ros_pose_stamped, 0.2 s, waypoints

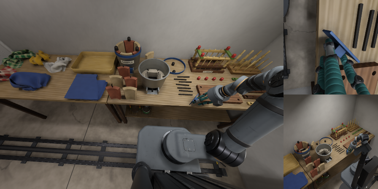R 382 -236 32, 20 23 -95, 62 72 30, 39. Base. Camera 10 173 675, 54 3 -84, 6 -100 0
pose: {position: {x: 0.3822, y: -0.2356, z: 0.0322}, orientation: {x: 0.345, y: 0.926, z: 0.143, w: 0.056}}
gripper: {position: 0.0389}
base: {forward: 0.0000, left: 0.0000, turn_left: 0.000}

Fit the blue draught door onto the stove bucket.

pose: {position: {x: 0.3817, y: -0.2366, z: 0.0327}, orientation: {x: 0.340, y: 0.928, z: 0.140, w: 0.058}}
gripper: {position: 0.0000}
base: {forward: 0.0000, left: -0.0006, turn_left: 0.000}
